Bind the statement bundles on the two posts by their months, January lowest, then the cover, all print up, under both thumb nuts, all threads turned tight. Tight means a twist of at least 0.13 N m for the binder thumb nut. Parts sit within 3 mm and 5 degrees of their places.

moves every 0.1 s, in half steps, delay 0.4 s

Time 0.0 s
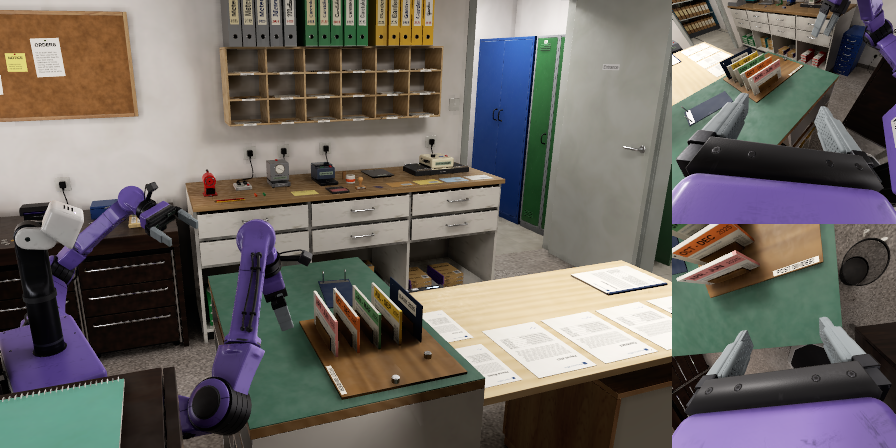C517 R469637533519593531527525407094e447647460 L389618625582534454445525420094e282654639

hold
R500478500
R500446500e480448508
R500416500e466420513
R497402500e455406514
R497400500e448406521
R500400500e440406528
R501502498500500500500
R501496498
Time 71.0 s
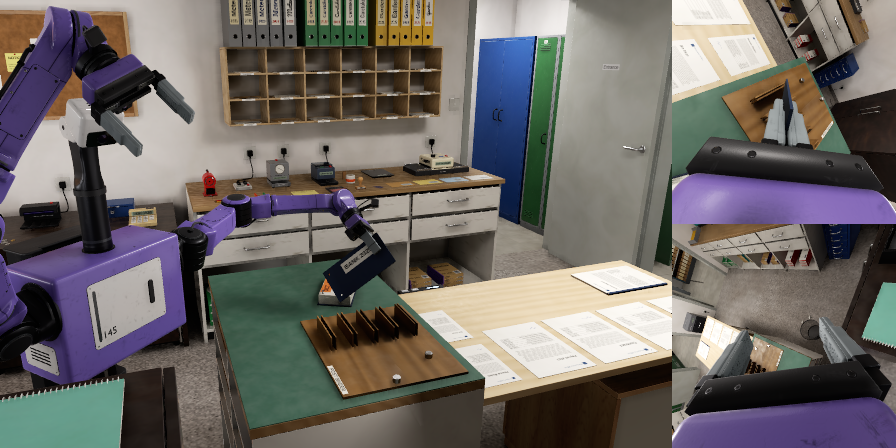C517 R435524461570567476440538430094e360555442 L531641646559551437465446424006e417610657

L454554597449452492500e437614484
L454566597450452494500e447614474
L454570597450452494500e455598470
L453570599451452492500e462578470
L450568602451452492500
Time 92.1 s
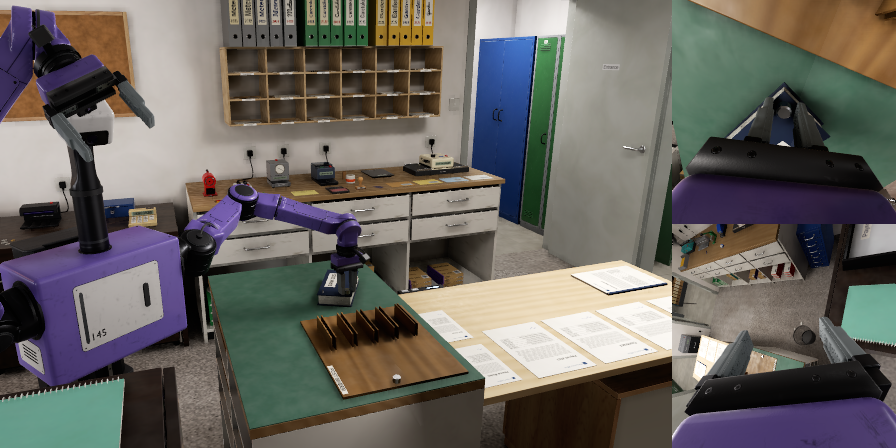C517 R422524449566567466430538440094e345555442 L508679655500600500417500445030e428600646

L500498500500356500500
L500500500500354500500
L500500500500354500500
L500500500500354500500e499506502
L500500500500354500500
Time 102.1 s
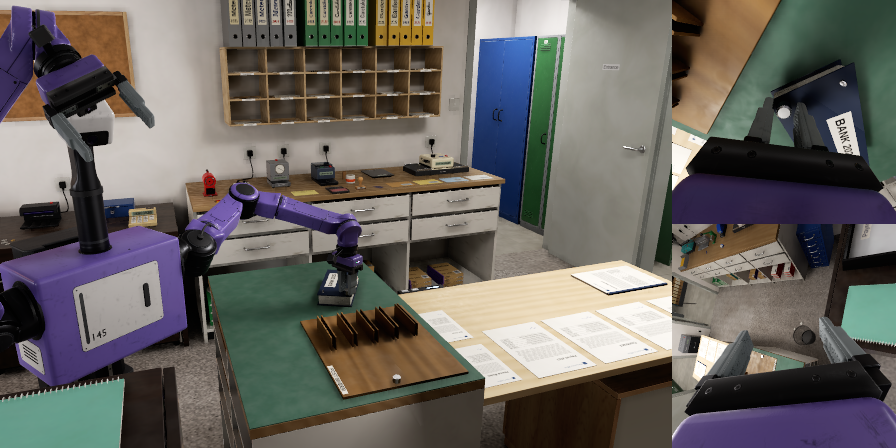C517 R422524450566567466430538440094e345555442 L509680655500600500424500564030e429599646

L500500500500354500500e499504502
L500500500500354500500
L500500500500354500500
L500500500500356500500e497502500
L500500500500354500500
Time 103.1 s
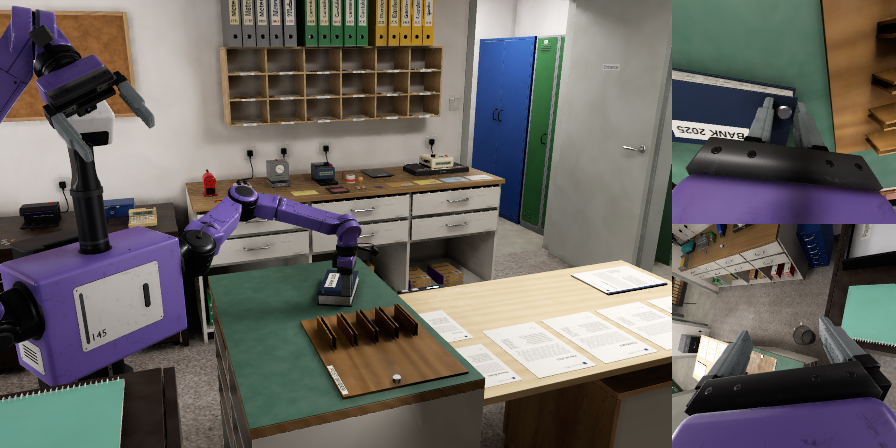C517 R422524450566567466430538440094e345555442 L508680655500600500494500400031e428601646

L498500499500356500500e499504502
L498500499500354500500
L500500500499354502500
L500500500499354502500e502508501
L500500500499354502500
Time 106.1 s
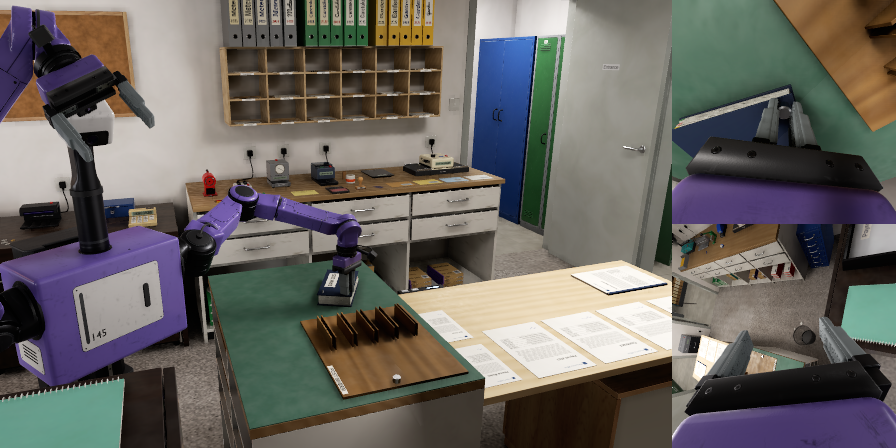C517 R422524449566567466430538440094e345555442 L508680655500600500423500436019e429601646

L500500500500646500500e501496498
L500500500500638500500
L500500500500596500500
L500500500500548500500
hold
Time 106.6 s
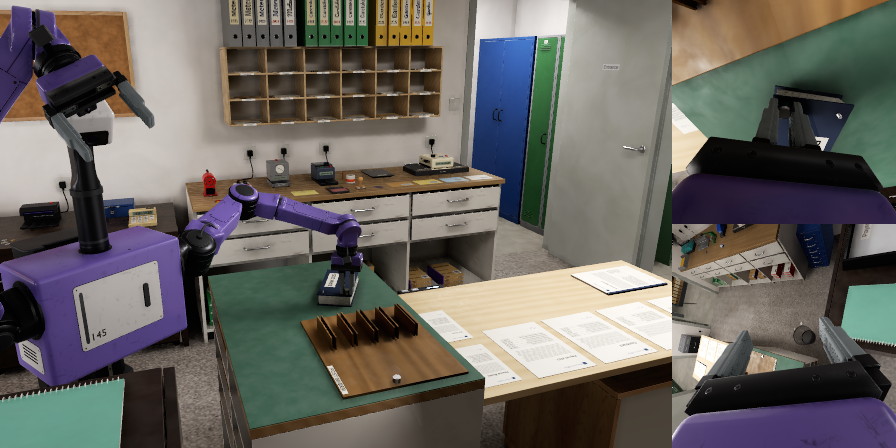C517 R422524450566567466430538440094e345555442 L508680655500600500405500530019e429600646

hold
hold
L500500500500450500511
L500500500500402500500e500500500
L500500500500364500500
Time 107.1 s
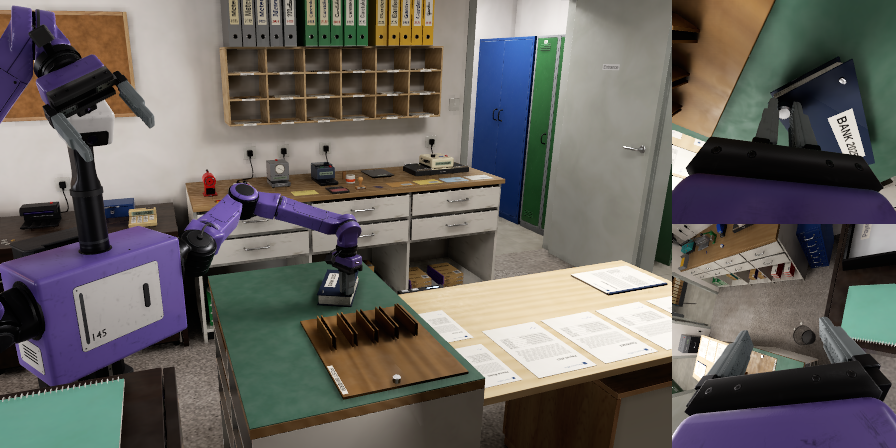C517 R422524450566567466430538440094e345555442 L508680655500600500433500575019e429600646

L500498500500356500500e500500500
L500498500500354500500
L500498500500354500500e497500500
L500500500500354500500
L500500500500354500500
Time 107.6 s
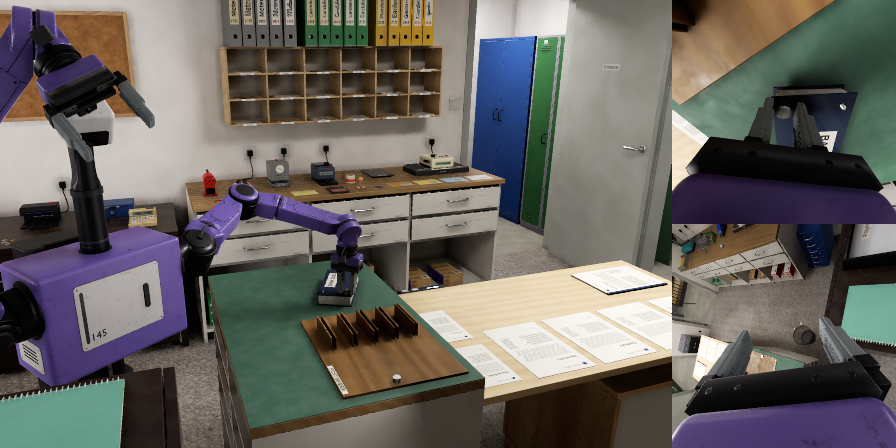C517 R422524450566567466430538440094e345555442 L508680655500600500404500527030e429600646

L500500500500354500500e497502500
L500500500501354498500
L500500500501354498500
L500500500500354500500e497502500
L498500499500354500500
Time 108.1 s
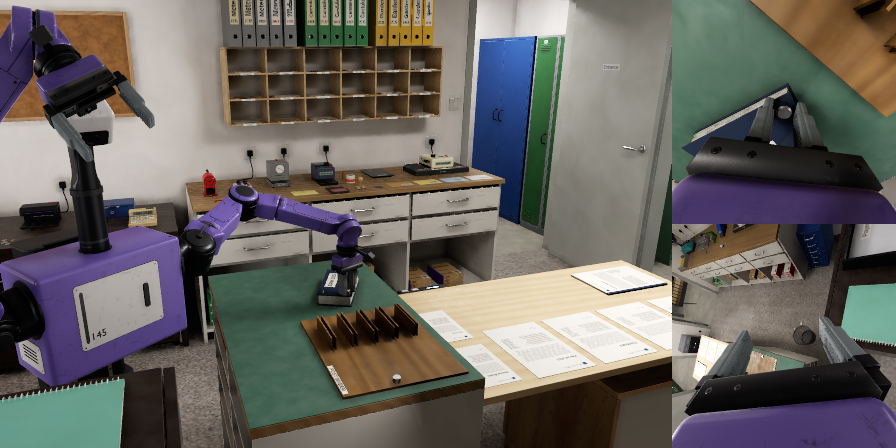C517 R422524450566567466430538440094e345555442 L508680655500600500434500425030e429601646

L498500499500356500500
L500500500500356500500
L500498500500354500500e499506502
L500500500500354500500
L500500500500354500500
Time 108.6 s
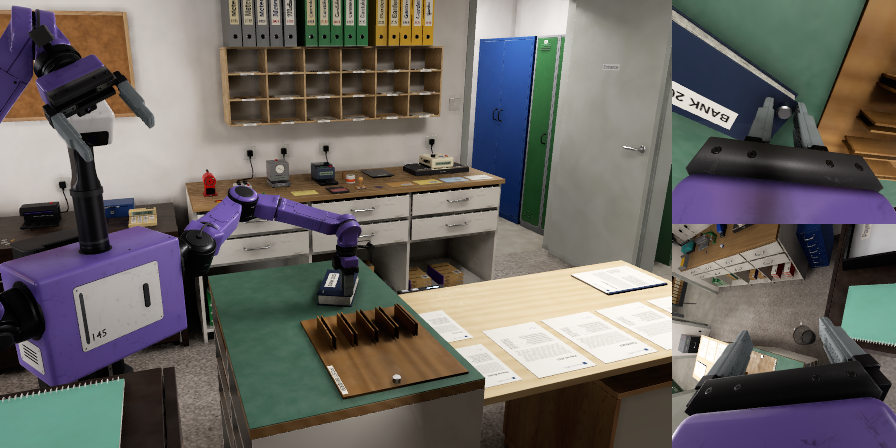C517 R422524450566567466430538440094e345555442 L508680655500600500538500408030e428601647

L500500500500354500500e499506502
L500500500500354500500
L498500499500354500500
L498500499500356500500e499506502
L500498500500356500500
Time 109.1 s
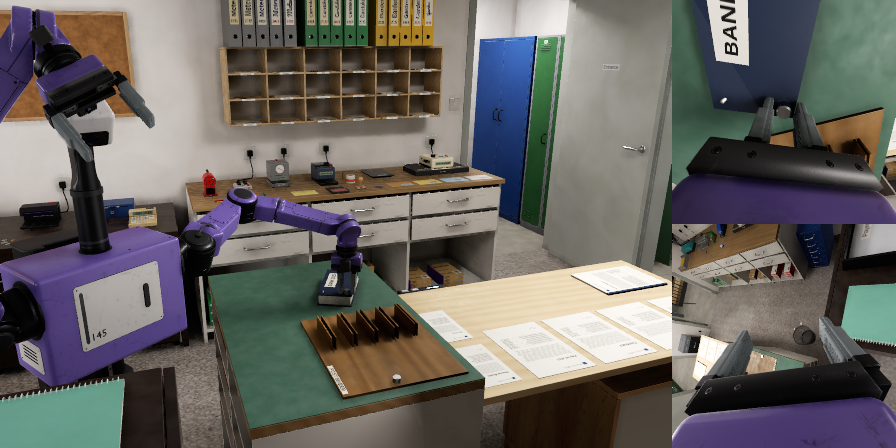C517 R422524450566567466430538440094e345555442 L508680655500600500600500493030e427603647

L500498500500370500479
L500500500500452500500
L500500500500548500500e501494498
L500500500500618500500
L500500500500642500500
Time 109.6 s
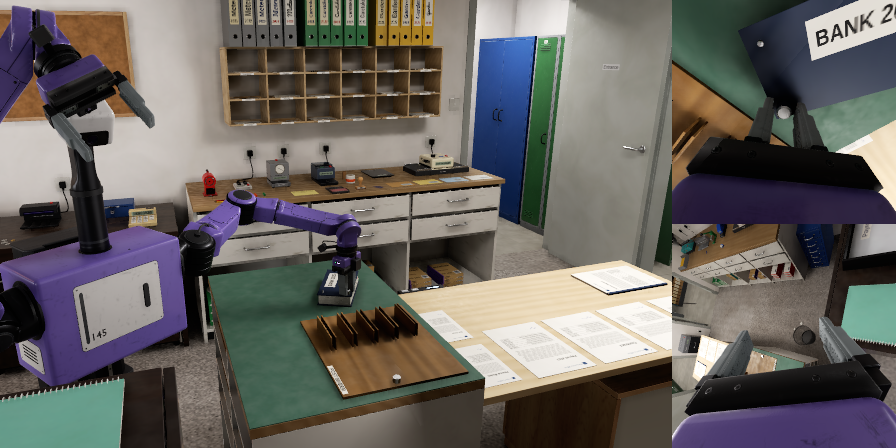C517 R422524450566567466430538440094e345555442 L508680655500600500543499591019e427605648

L500500500500646500500e504490498
L500500500500646500500
L500500500500646500500
L500500500500646500500
L500500500500646500500e505488496
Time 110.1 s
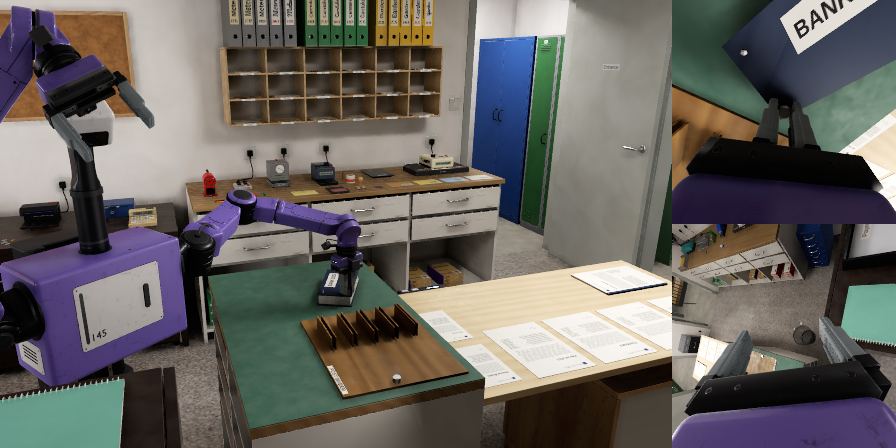C517 R422524449566567466430538440094e345555442 L508680655500600500585500553019e427604647

L500500500500646500500
L500500500500646500500
L500500500500646500500
L500500500501646498500e501492498
L500502500501646498500
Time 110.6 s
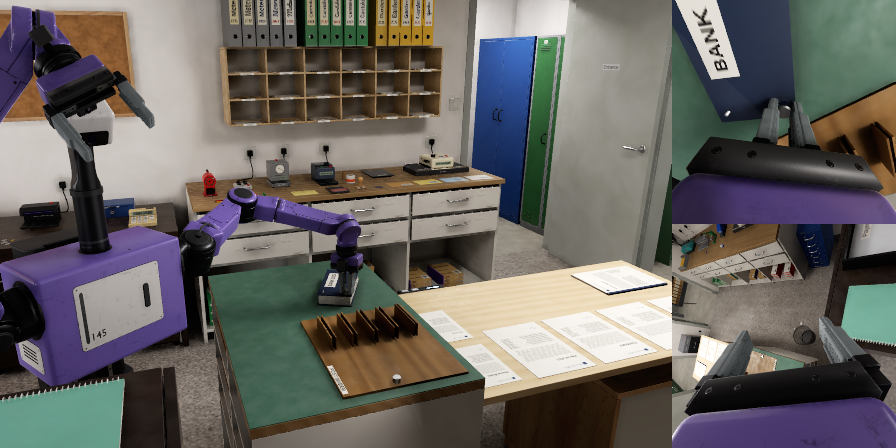C517 R422524450566567466430538440094e345555442 L508680655500600500585500448019e428603647

L500502500501646498500
L500502500502646501500
L500502500502646501500e504496498
L500502500500646500500
L500502500500646500500
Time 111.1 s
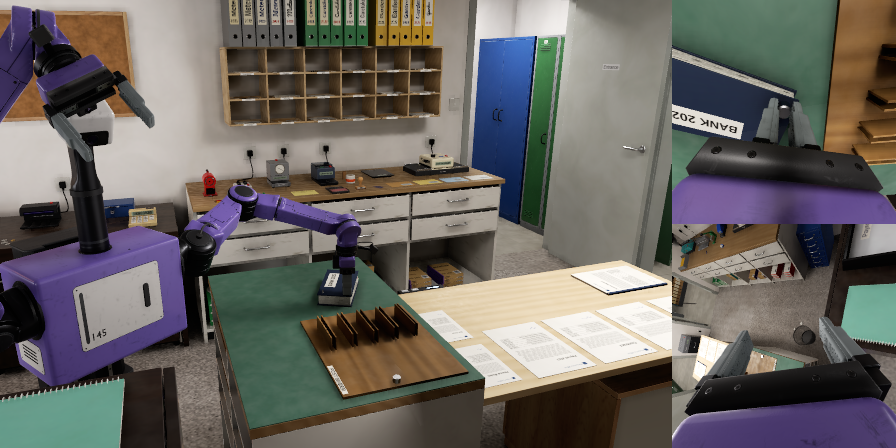C517 R422524450566567466430538440094e345555442 L508680655500600500479500402019e428601647

L500502500500644500500e501496498
L500502500500644500500
L500502500500646500500e502492497
L500502500500646500500
L500502500500638500500
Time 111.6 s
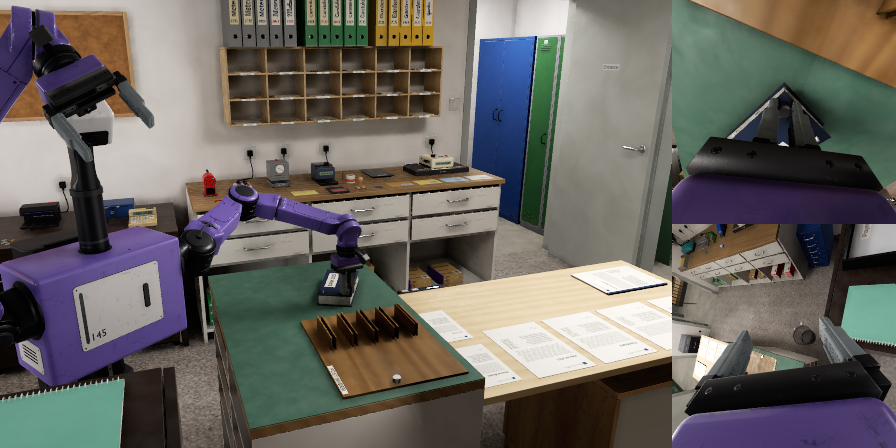C517 R422524449566567466430538440094e345555442 L508680655500600500403500475019e429601646

L500502500500596500500
L500502500500550500500
hold
hold
hold
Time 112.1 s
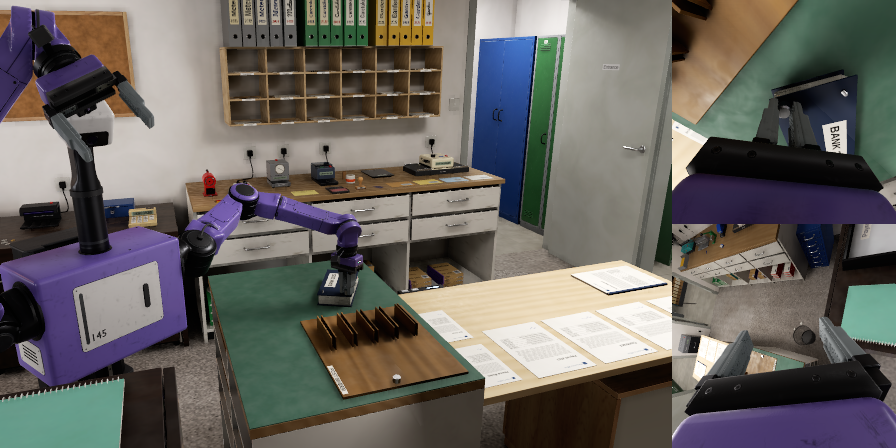C517 R422524449566567466430538440094e345555442 L508680655500600500429500570019e429600646

L500502500500448500511e498496499
L500502500500400500500
L500500500500362500500
L500498500500356500500e497500500
L498498499500354500500
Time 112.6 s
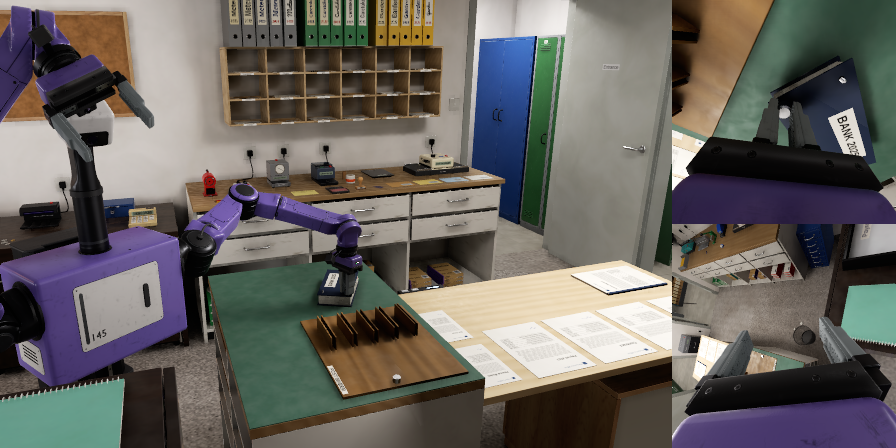C517 R422524449566567466430538440094e345555442 L508680655500600500430500571030e429600646

L498500499500354500500
L500500500500354500500e494502501
L500500500501354498500
L500500500501354498500
L500500500500354500500e497502500
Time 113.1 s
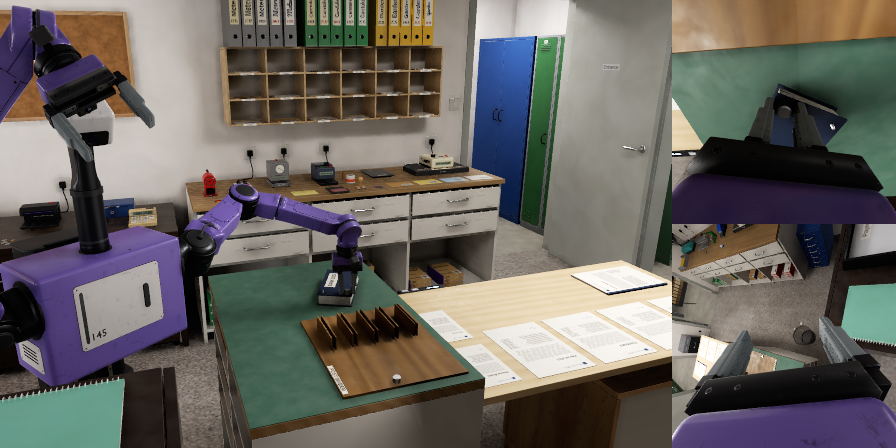C517 R422524450566567466430538440094e345555442 L508680655500600500404500472030e429600646

L500498500500354500500
L500498500500354500500
L501500498500356500500
L500500500500356500500e499504502
L500500500500354500500
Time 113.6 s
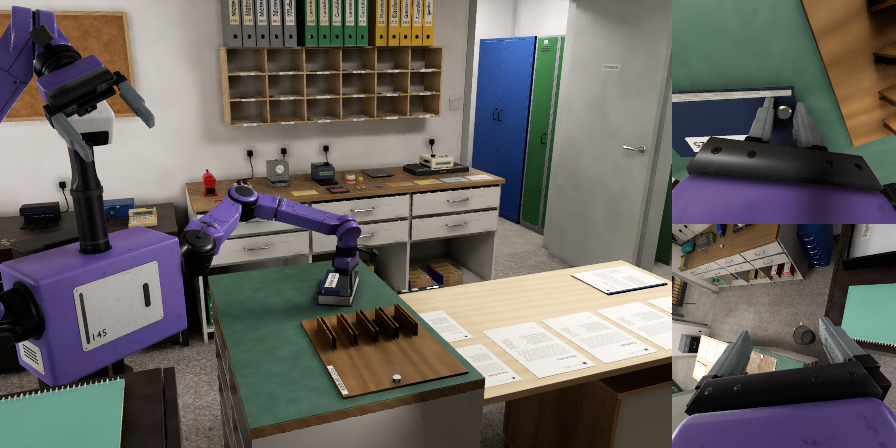C517 R422524450566567466430538440094e345555442 L508680655500600500483500401030e428601646

L500500500500354500500
L498500499500354500500e499506502
L498500499500354500500
L500500500500354500500
L500500500500354500500e497502500
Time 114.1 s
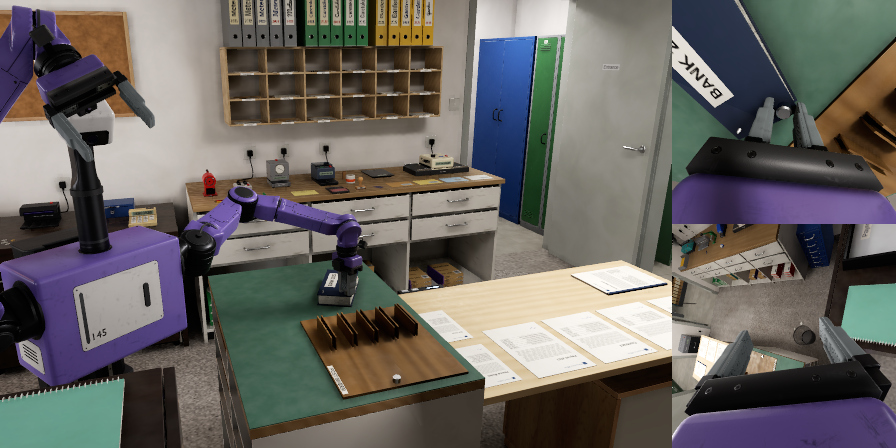C517 R422524450566567466430538440094e345555442 L508680655500600500574500433030e428602647

L500500500500354500500
L500498500500354500500
L500498500500356500500
L500500500500372500479e499508502
L500500500500454500500
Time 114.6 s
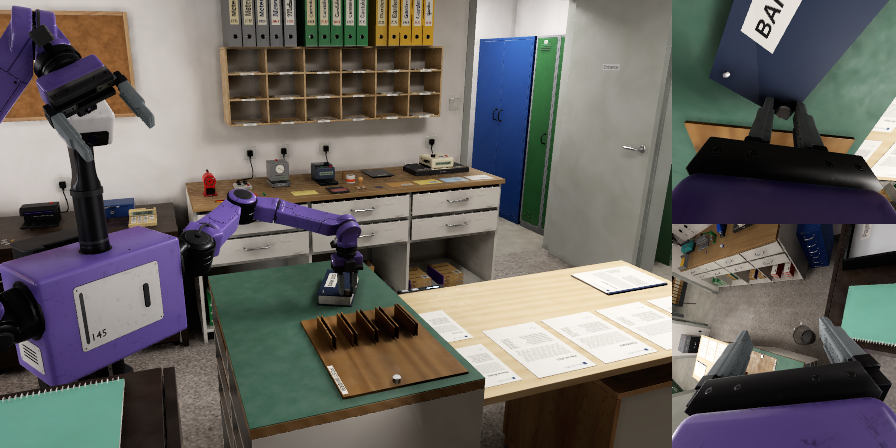C517 R422524450566567466430538440094e345555442 L508680655500600500588500547030e427604647

L500500500500548500500
L500500500500618500500e501492498
L500500500500642500500
L500500500500646500500
L500500500500646500500e502488497
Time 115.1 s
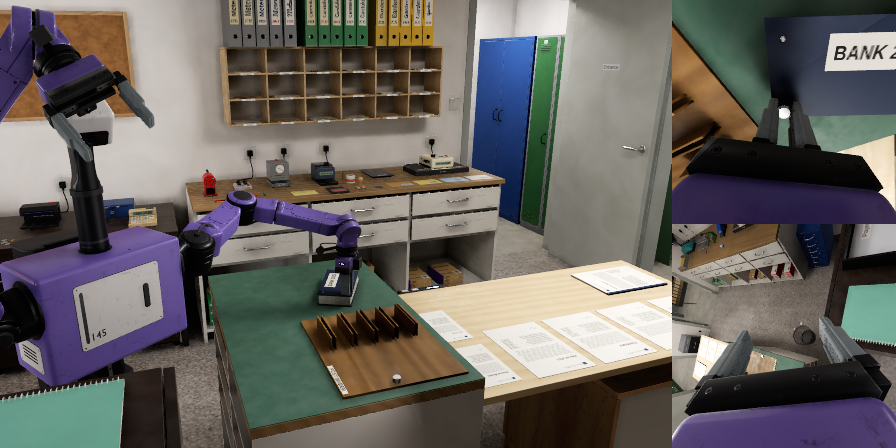C517 R422524450566567466430538440094e345555442 L508680655500600500546500589019e427605648

L500500500500646500500
L500500500500646500500
L500500500500644500500
L500502500500644500500e505490496
L500502500500646500500
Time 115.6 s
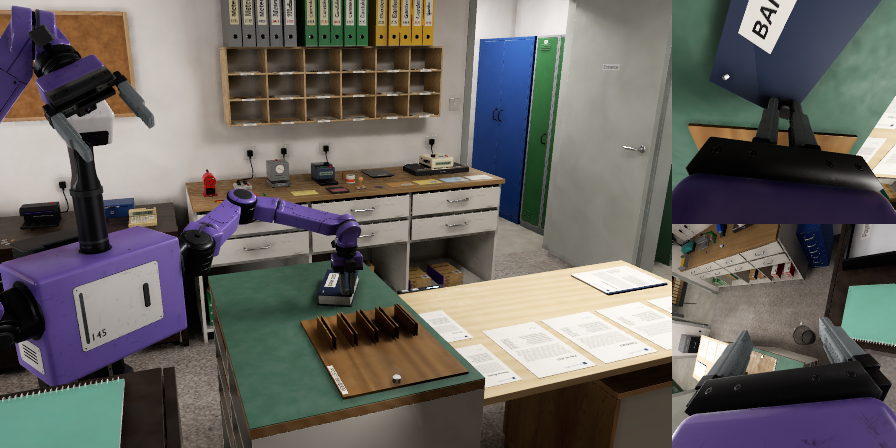C517 R422524450566567466430538440094e345555442 L508680655500600500599500511019e427604647

L500502500501646498500
L500502500501646498500
L500502500501646498500e501492498
L500502500500646500500
L500502500500646500500
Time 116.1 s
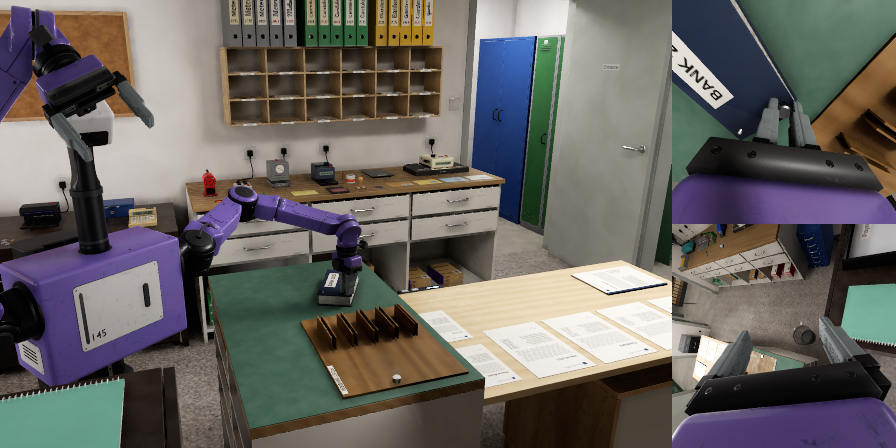C517 R421524449566567466430538440094e345555442 L508680655500600500554500416019e428602647

L500502500500646500500
L500502500500646500500e501496498
L500502500501646498500
L500502500501646498500
L500502500501646498500e501494498
